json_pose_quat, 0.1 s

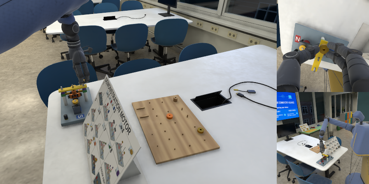R 698 -19 165, -1 -3 -100, -41 -91 3, 19, tips 0 -21 176, 15 21 178, -15 20 178. Base. Camera 123 -710 650, 71 43 -56, 51 -86 -1
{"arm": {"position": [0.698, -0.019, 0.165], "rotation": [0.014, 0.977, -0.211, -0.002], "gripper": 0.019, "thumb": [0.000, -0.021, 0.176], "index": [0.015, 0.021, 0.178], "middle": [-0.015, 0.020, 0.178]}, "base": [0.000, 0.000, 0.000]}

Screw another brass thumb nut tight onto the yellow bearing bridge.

{"arm": {"position": [0.698, -0.019, 0.162], "rotation": [0.014, 0.977, -0.211, -0.001], "gripper": 0.004, "thumb": [0.000, -0.007, 0.171], "index": [0.015, 0.011, 0.175], "middle": [-0.015, 0.009, 0.174]}}
